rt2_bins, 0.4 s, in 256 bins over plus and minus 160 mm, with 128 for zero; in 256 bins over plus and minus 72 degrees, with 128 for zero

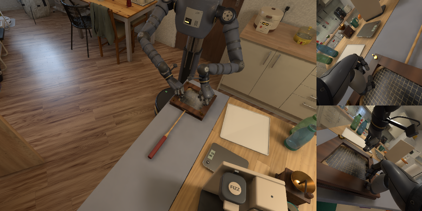R 545 139 52, 10 32 -94, 28 90 34, 14, tips 15 33 123, 24 62 125, 6 62 126, -10 40 66, -21 39 60. L 542 301 69, 1 -1 -100, -61 -80 0, 8, tips 18 -31 106, 18 -63 108, 7 -44 74, -10 -40 66, -21 -39 60. Base. Camera 1412 364 967, -59 -26 -76, -47 88 7

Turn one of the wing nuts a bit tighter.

0 128 128 128 128 128 128 161 128 128 129 128 128 128 128 128 128 128 128 128 128 128 128 148 139 126 128 128 177 234 128 128 128 128 128 128 128 128 128 128 128 128 128 128 128 128 128 128
